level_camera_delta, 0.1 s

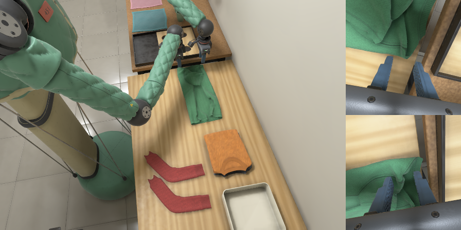R -28 984 1036, 5 100 1, -18 0 98, 36. L 112 985 1063, -5 100 -1, -20 0 98, 36. Base. Camera 1073, -5 83 56, 100 6 0

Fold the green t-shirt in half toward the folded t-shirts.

R499501505500503500500 L500501500500503500500 B500500500
